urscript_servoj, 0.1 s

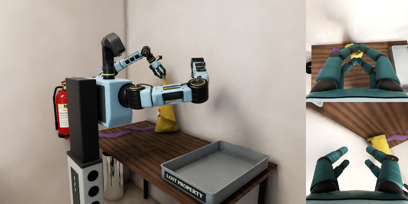R joints 98 51 -74 94 96 -81 -81, 565 -173 370, 39 35 -85, -61 79 5, 41, tips 18 -29 131, 19 28 131, -19 28 131, -19 -28 131. L joints 114 41 -79 86 -92 85 -46, 592 167 466, 58 -17 -80, -10 -99 13, 0, tips 19 11 131, 19 -5 132, -19 -5 131, -19 5 131. Torso joints 736. Base. Camera -483 -1013 562, 63 75 -18, 77 -64 0
servoj([1.7184, 0.8871, -1.2862, 1.6475, 1.6677, -1.4088, -1.4224]) # right
rq_move(162) # right
set_thumb([0.018, -0.029, 0.131]) # right
set_index([0.019, 0.028, 0.131]) # right
set_middle([-0.019, 0.028, 0.131]) # right
set_ring([-0.019, -0.028, 0.131]) # right
servoj([1.9879, 0.7196, -1.3852, 1.5097, -1.6107, 1.4909, -0.8000]) # left
rq_move(255) # left
set_thumb([0.019, 0.011, 0.131]) # left
set_index([0.019, -0.005, 0.132]) # left
set_middle([-0.019, -0.005, 0.131]) # left
set_ring([-0.019, 0.005, 0.131]) # left
set_torso([0.736])
set_base([0.000, 0.000, 0.0000])

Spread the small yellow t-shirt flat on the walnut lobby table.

servoj([1.6638, 0.9436, -1.2700, 1.7087, 1.7217, -1.3932, -1.5567]) # right
set_thumb([0.018, -0.028, 0.131]) # right
set_middle([-0.019, 0.028, 0.130]) # right
servoj([1.9950, 0.7458, -1.3738, 1.5581, -1.5807, 1.5248, -0.7707]) # left
set_thumb([0.018, -0.007, 0.123]) # left
set_index([0.019, 0.022, 0.116]) # left
set_middle([-0.019, 0.018, 0.117]) # left
set_ring([-0.019, -0.018, 0.117]) # left
set_base([0.000, 0.000, 0.0001])
